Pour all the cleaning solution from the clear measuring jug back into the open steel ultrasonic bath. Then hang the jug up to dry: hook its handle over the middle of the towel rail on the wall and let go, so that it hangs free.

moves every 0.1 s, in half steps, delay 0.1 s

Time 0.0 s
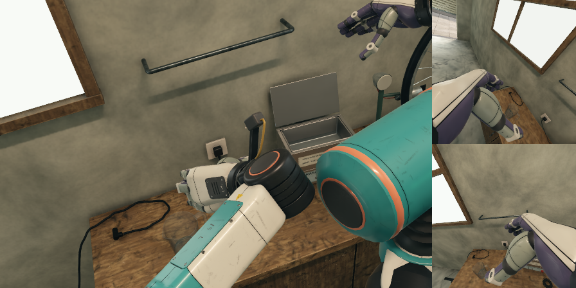C539 R555607457422562493483491598093t515490622i521603619m504605623r487605619l472601598e643648446 L477625388501556583599487508093t515510622i521397619m504395623r487394619l472399598e454613288

hold
Rt500498500i500502499
Rt500491498i500510495m500506497r500503499
Rt498482493i500518489m500515491r500506497l499506496
Rt500478488i500523483m500522485r500519488l499511492
Rt501482486i500516486m500522483r500525482l498517485
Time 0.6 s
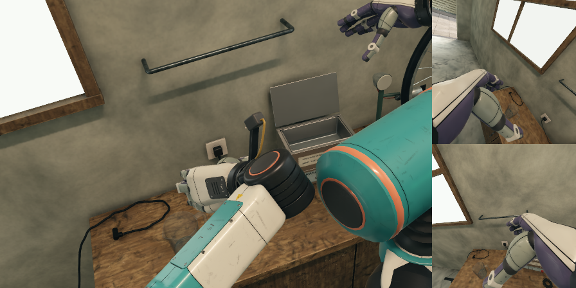C539 R555607457422562493483491598093t514482620i521613615m504611620r487608618l471603598e643648446 L477625388501556583599487508093t515510622i521397619m504395623r487394619l472399598e454613288

Rt499489489i500510489m500513488r500517487l498516484
Rt501495494i500504494m500506493r500507493
Rt500498497r500503495
Rl499503495
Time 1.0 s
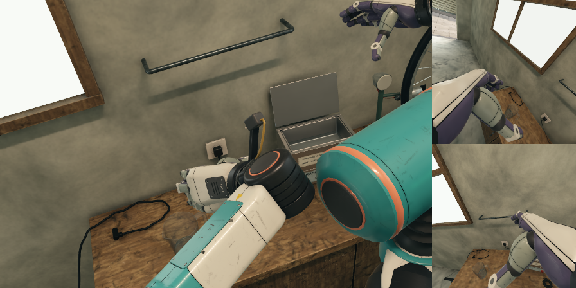C539 R555607457422562493483491598093t515464606i521630599m504632603r487630603l469622580e643648446 L477625388501556583599487508093t515510622i521397619m504395623r487394619l472399598e454613288

R500502500 L500502500
R500508500e506506494 L500508500e495520508
R501518498e509514489 L501518498e491536513
R501526498e508524491 L501528498e490546515
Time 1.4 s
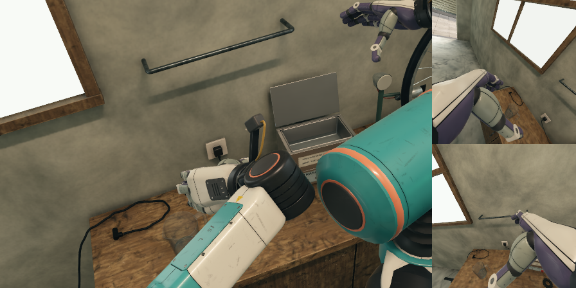C539 R555608457422562493483491598093t515463605i521630599m504632602r487632599l468624576e644648446 L477626388501556583599487508093t515510622i521397619m504395623r487394619l472399598e453615289

R500534500e508530491 L500534500e491550513
R500542500e510538488 L500542500e491556513
R500550500e513544484 L500548500e491560513
R501548498e509542487 L500548500e492558512
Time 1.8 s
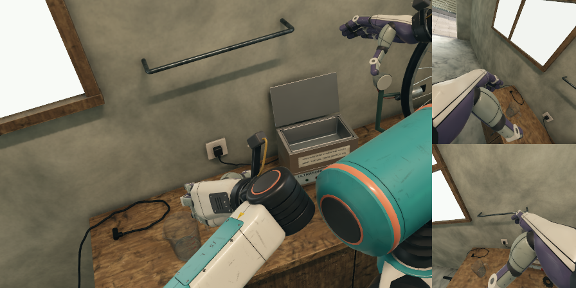C539 R555617457422562493483491598093t515463605i521630599m504632602r487632599l468624576e646655443 L477635388501556583599487508093t515510622i521397619m504395623r487394619l472399598e451626292

R501540498e504540493 L500542500e495552508
R500538500e501538498 L500538500e497548508
R500542500e502540497 L500542500e495552508
R500540500e502540497 L500540500e495550508
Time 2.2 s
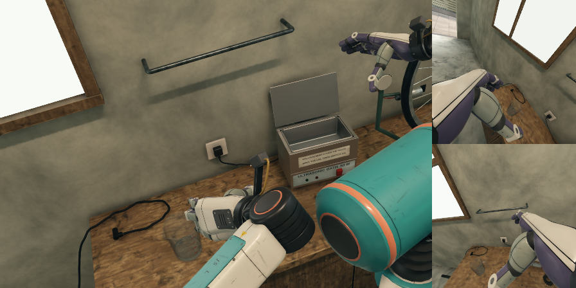C539 R555626457422562493483491598093t515463605i521630599m504632602r487632599l468624576e647664441 L477644388501556583599487508093t515510622i521397619m504395623r487394619l472399598e450638294

R500536500e502536497 L501536498e496544507
R502536501e502534497 L501536498e496542507
R501534498e502532497 L500534500e498540506
R501536498e502536497 L500536500e497544508
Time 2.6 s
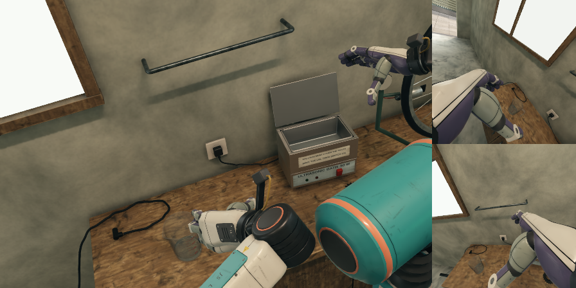C539 R555635457422562493483491598093t515463605i521630599m504632602r487632599l468624576e648672440 L477653388501556583599487508093t515510622i521397619m504395623r487394619l472399598e449648296

R500536500e500536500 L500536500e497542508
R500536500e501536498 L500536500e497540508
R500532500e501532498 L503532499e498538506
R501536498e499536497 L503536499e497544508
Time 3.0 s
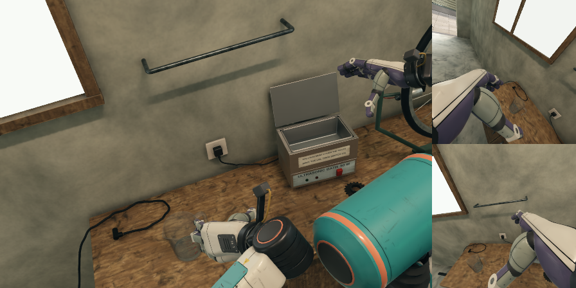C539 R555642457422562493483491598093t515463605i521630599m504632602r487632599l468624576e648680440 L477660389501556583599487508093t515510622i521397619m504395623r487394619l472399598e448657297

R505542496e499542497 L505540496e496550509
R506542499e501544496 L503544499e495552508
R502544501e501546496 L499546502e493552510
R499538502e499538497 L498538503e496544509
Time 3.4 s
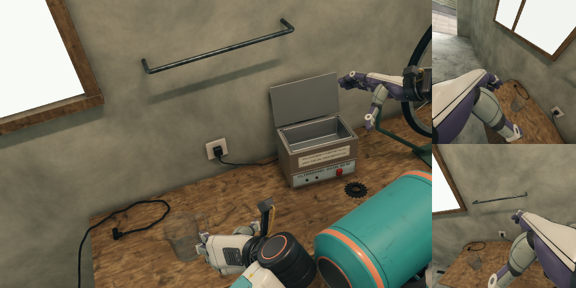C539 R555652457422562492483491598093t515463605i521630599m504632602r487632599l468624576e648689439 L477670388501556583599487508093t515510622i521397619m504395623r487394619l472399598e447668298

R501538498e499538497 L502538501e496544509
R505542496e499542497 L504540498e495550511
R501544498e499546497 L501544498e493552510
R494544501e498544499 L497544498e493552510
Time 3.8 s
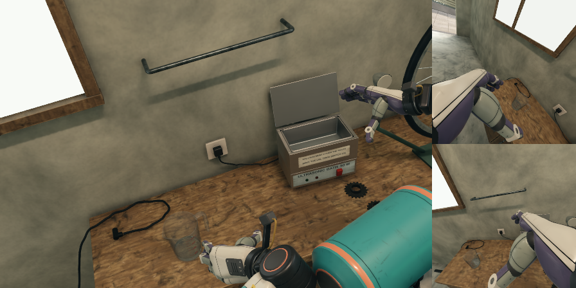C539 R556660457422562493484491598093t515463605i521630599m504632602r487632599l468624576e648698438 L478677389501556583599487507093t515510622i521397619m504395623r487394619l472399598e446678301

R497542501e498542499 L498542499e493550510
R503540499e498540499 L501540498e494550513
R503534499e498536499 L503536499e495546516
R500526500e496530502 L502528501e495540516
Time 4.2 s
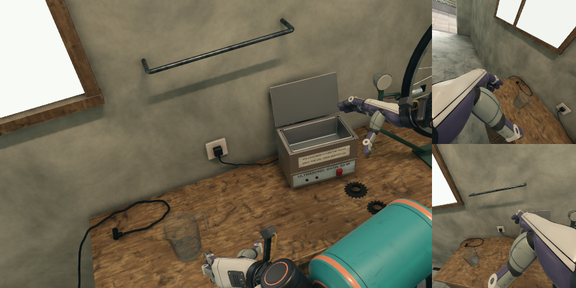C539 R555670457422562493483491598093t515463605i521630599m504632602r487632599l468624576e648708438 L477688388501556583599487508093t515510622i521397619m504395623r487394619l472399598e445689303

R500518500e496522502 L500518500e496530514
R501510498e497512501 Le497518512
hold
L501502498
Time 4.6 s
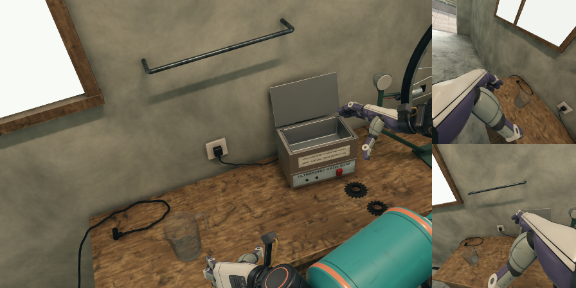C539 R555673457422562493483491598093t515463605i521630599m504632602r487632599l468624576e647713438 L477691388501556583599487508093t515510622i521397619m504395623r487394619l472399598e444696307

hold
R500500500
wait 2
R495500497496498502500
R486500493488496504500
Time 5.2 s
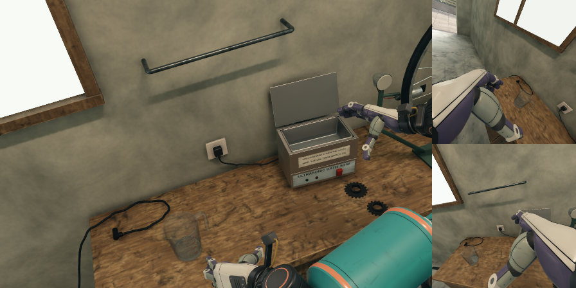C539 R555673457422562493483491598093t515463605i521630599m504632602r487632599l468624576e647713438 L477691388501556583599487508093t515510622i521397619m504395623r487394619l472399598e444696307

R473500490480494508500
R464500486473492511500e492490512
R457500481462490514500e493486510
R450500477452490514500e487480516
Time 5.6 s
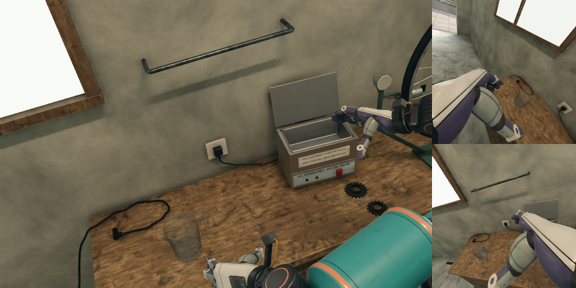C539 R550673454419556481479503598093t515463605i521630599m504632602r487632599l468624576e646711440 L477691388501556583599487508093t515510622i521397619m504395623r487394619l472399598e444696307

R444498475444490516500e483484522
R438498474435490515500e481484526
R437496473424490514500e477484528
R435494474413492512500e475482527
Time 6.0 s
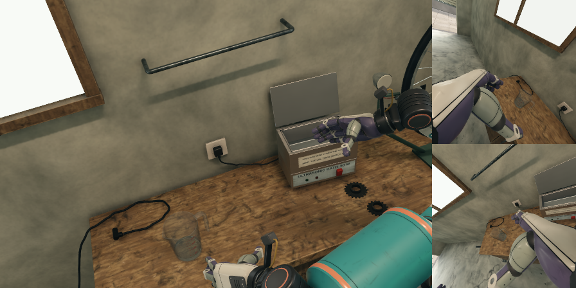C539 R537672448416533456470540587093t515463605i521630599m504632602r487632599l468624576e642707445 L477691388501556583599487508093t515510622i521397619m504395623r487394619l472399598e444696307

R433492478405494507500e470480531
R433492482395498500500e465482535
R432494491386502495500
R431498503378504489500 L500500500
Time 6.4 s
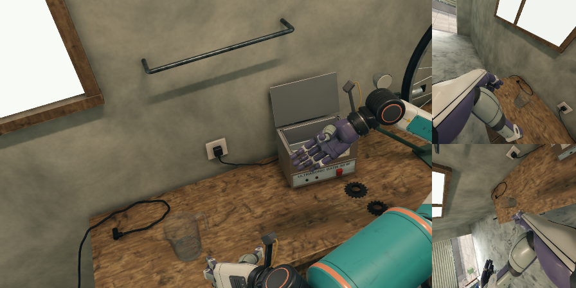C539 R523669443418490444464585538093t515463605i521630599m504632602r487632599l468624576e635703452 L477691388501556583599487508093t515510622i521397619m504395623r487394619l472399598e444696307

R429502513372504480500
R427510524367506473500
R425524534363508468500
R425538542362508462500
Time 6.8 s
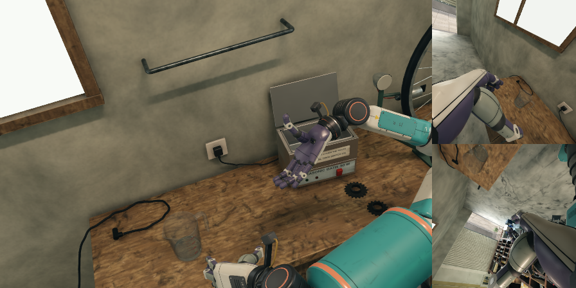C539 R506669447412460475476584451093t515463605i521630599m504632602r487632599l468624576e626702460 L477691388501556583599487508093t515510622i521397619m504395623r487394619l472399598e444696307

R429552547361508457500
R427568550359508453500
R428582551360508451500
R434596550363510450500
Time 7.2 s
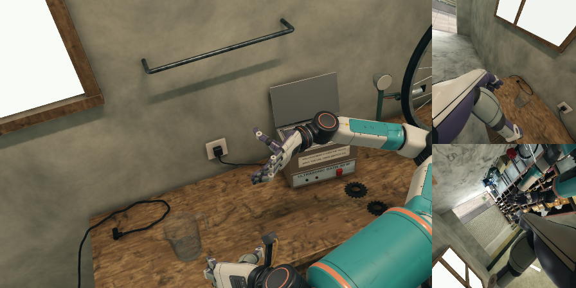C539 R490681459402486514485503401093t515463605i521630599m504632602r487632599l468624576e617705467 L477691388501556583599487508093t515510622i521397619m504395623r487394619l472399598e444696307

R442608545367510451500
R449618538369512452500
R455624532375514454500
R464626526381516455500
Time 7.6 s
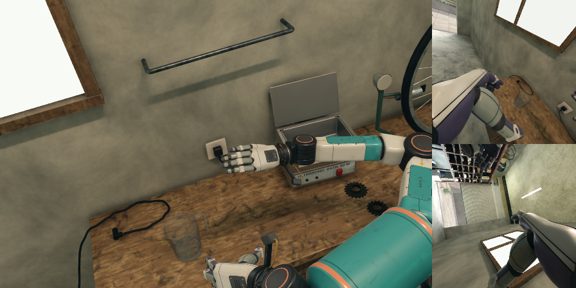C539 R477706469408538509464425445093t515463605i521630599m504632602r487632599l468624576e609712472 L477691388501556583599487508093t515510622i521397619m504395623r487394619l472399598e444696307

R476624518389518458500
R485622512399520460500
R486620510407520463500
R491610506417520467500
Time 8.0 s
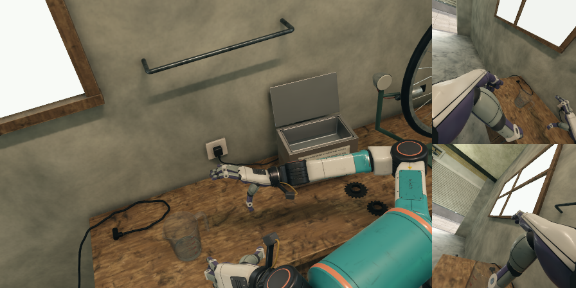C539 R471735471423559476436426521093t515463605i521630599m504632602r487632599l468624576e603719474 L478691388501556583599487508093t515510622i521397619m504395623r487394619l472399598e444696306

R498600499427520469500
R503586495438518474500
R505572496449516479500e493516500
R506558494462512482500e493512500
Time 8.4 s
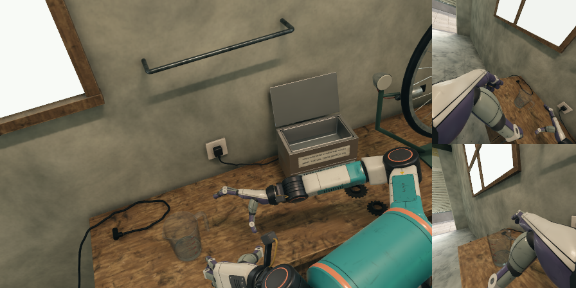C539 R470757471431555452430467563093t515463605i521630599m504632602r487632599l468624576e600726474 L477691388501556583599487508093t515510622i521397619m504395623r487394619l472399598e444696307

R504540493473510487500e497506501
R504528493482506491500e497504501
Re500502500
R501502498498500499500
